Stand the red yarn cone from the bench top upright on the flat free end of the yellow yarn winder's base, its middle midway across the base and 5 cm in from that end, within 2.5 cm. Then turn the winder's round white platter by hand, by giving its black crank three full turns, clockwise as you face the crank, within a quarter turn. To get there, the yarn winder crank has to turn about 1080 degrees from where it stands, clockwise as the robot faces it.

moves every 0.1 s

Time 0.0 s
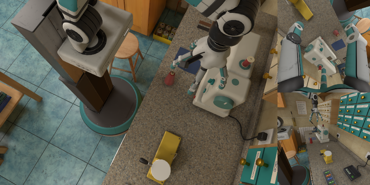C571 R557642320500600500542500591158t500410647i585472647m553573647r447573647l415472647e467556360

R498499500
R498503502t500504500i496501500m498497500r502497500l504501500
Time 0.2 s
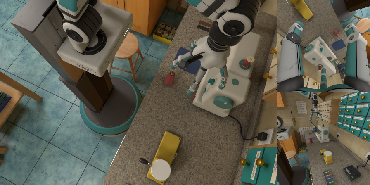C571 R557642320500600500542500591158t500410647i585472647m553573647r447573647l415472647e467556360

R497508505t500507500i493502500m496494500r504494500l507502500
R496516510500501500500t500510500i491503500m494492500r506492500l509503500
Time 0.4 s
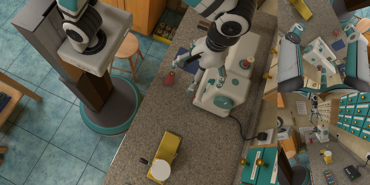C571 R557645322500600500542500591153t500415647i580474647m550568647r450568647l420474647e466556360

R495524516500503500500t500510500i490503500m494491500r506491500l510503500
R495531520500506499500t500509500i490504500m494491500r506491500l510504500
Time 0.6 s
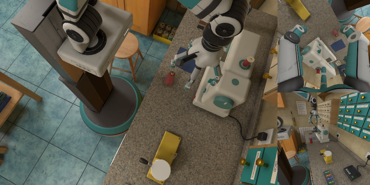C571 R556651326500600500545500589140t500422647i574476647m546563647r454563647l426476647e466556361

R494536523500509499500t500507500i490504500m494491500r506491500l510504500
R493539525500512500500t500505500i490504500m493491500r507491500l510504500
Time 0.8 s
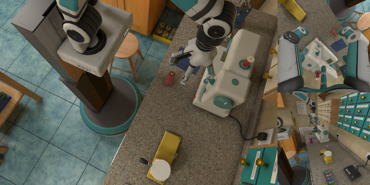C571 R555660331500600500552500585128t500426647i568478647m542558647r458558647l432478647e467556361

R493540526500514500500t500505500i490503500m493491500r507491500l510503500
R494540525500515499500t500506500i489503500m493491500r507491500l511503500
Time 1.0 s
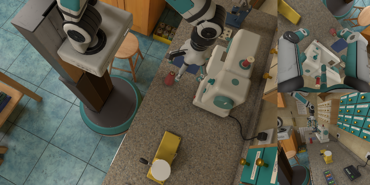C571 R554667336500600499559501581120t500428647i564480647m539554647r461554647l436480647e468556362

R494540525501516499500t500507500i489503500m493491500r507491500l511503500
R493540524501516500500t500508500i489503500m493491500r507491500l511503500
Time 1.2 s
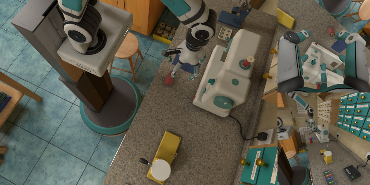C571 R553678343500600500571500571106t500434647i556482647m534547647r466547647l444482647e471556362

R494541523500515500500t500509500i489504500m493491500r507491500l511504500
R494542522500514499500t500509500i490503500m497496500r503496500l510503500
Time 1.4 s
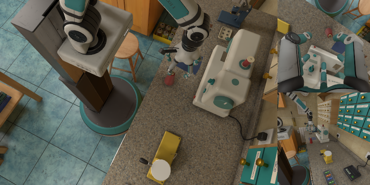C571 R552685347499600499577501564097t500438647i552483647m531544647r469543647l448483647e475557362

R494543520501513499500t500509500i495502500m497496500r503496500l505502500
R495542516501511500500t500509500i497501500m498497500r502497500l503501500
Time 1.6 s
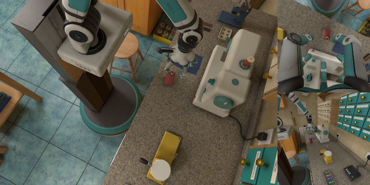C571 R551695352500600500583500556090t500443647i547485647m530542647r470541647l453485647e481559362

R496541513500508500500t500506500
R497537509500505499500t500506499i489504498m493491498r507491498l511504498
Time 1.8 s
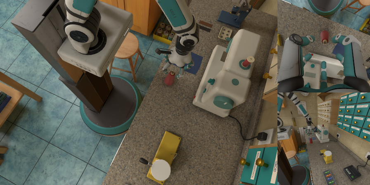C571 R550707355499600500587501549083t500449647i546485647m528539647r472539647l454485647e488562362

R497531505t500501500i499500500m499499500r501499500l501500500
R497523502t500503500
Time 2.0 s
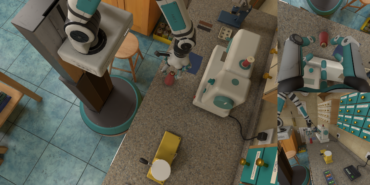C571 R550713356500600500587500549076t500450647i541487646m526536646r474536646l459487646e494565362

R498515501
R498508500500501500500
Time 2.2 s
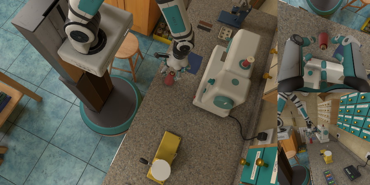C571 R550716356500600500587500549078t500452647i544485647m527538647r473538647l456485647e497566362

Rt500501500
hold
hold
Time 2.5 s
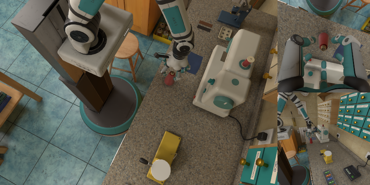C571 R550717356500600500588500548078t500452647i545485647m527538647r473538647l455485647e497567362

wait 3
R498499499
hold
hold
Rt500501500i499501500m500499500r500499500l501501500
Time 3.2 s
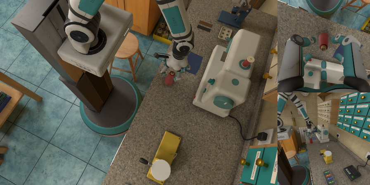C571 R550717356500600500588500548078t500452647i545485647m527538647r473538647l455485647e497567362

R499504499t500504500i496502500m498496500r502496500l504502500
R499512499t500506500i495502500m497495500r503495500l505502500
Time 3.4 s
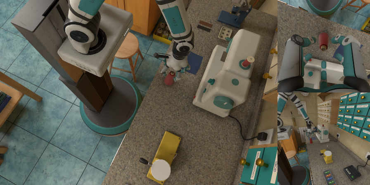C571 R550717356500600500588500548078t500453647i545486647m527538647r473538647l455485647e498567362

R499523498i494502500m497495500r503495500l506502500
R500530498t500506500i494502500m496495500r504495500l506502500
